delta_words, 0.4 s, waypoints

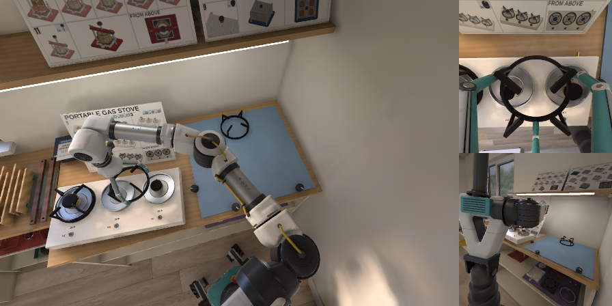R -414 825 325, 1 100 0, 94 -1 -34, 153, tips 0 -81 200, 71 43 200, -74 44 200. Base. Head -39 60. Camera 1765, 0 87 49, 100 0 0

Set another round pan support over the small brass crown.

R left 71 up 2 near 31 tipaway 0 close 15t500522503i469483503m533484504 B500500500
